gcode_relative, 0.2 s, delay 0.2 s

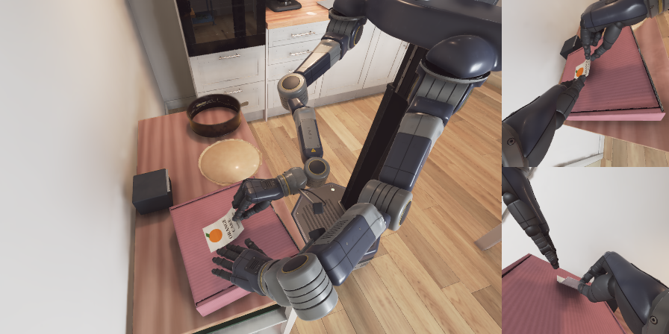R 603 251 137, 70 8 -71, 71 -4 70, 0, tips 16 40 124, 17 51 126, 6 44 66, -10 42 59, -21 40 53. L 597 405 110, -2 3 -100, -58 82 3, 29, tips 56 -104 74, 26 -142 99, 4 -153 102, -18 -145 97, -40 -123 85. Base. Camera 641 588 694, -16 -66 -74, -96 28 -4

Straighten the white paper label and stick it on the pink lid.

T1 G91 G1 X-5.4 Y-1.2 Z-7.6
T2 G91 G1 X6.2 Y-19.4 Z-9.5 A0.0 B0.1 C-2.2 S29.2
